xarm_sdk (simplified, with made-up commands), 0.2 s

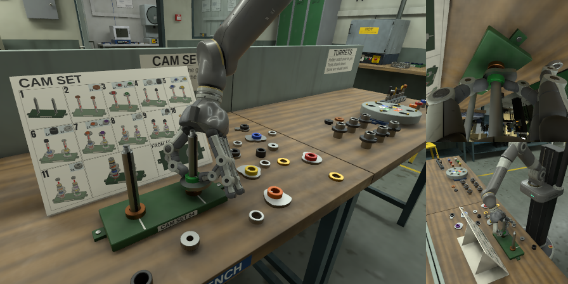R 558 237 60, -21 42 -88, -92 -39 3, 27, tips 0 -29 157, 30 102 174, 0 22 159, -30 100 175. Camera 206 516 362, 65 -63 -43, -68 -73 3
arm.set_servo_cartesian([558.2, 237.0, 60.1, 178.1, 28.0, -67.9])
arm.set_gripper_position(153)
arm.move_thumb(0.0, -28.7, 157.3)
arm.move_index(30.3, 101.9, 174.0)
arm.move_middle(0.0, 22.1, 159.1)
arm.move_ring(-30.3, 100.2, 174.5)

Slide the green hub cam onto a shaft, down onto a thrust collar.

arm.set_servo_cartesian([558.3, 237.0, 47.9, 178.1, 28.0, -67.9])
arm.set_gripper_position(72)
arm.move_thumb(0.0, -15.7, 152.2)
arm.move_index(30.3, 107.6, 169.9)
arm.move_middle(0.0, 1.6, 148.6)
arm.move_ring(-30.3, 99.9, 174.7)
